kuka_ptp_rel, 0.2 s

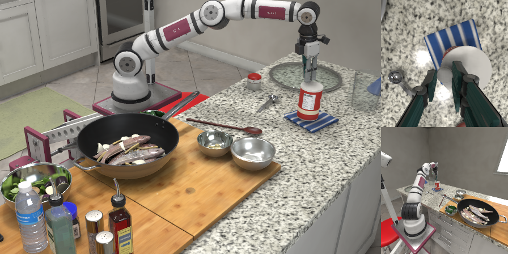R joints -37 55 -33 38 32 86 139, 911 340 181, 7 12 -99, 85 -52 -1, 22. Torso joints 388. Camera 1673 -1287 955, -55 67 -50, 77 64 2

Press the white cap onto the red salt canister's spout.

PTP_REL {A1 -0.10, A2 0.06, A3 0.02, A4 0.25, A5 0.00, A6 -0.29, A7 -0.03}
GRIP(0.0)
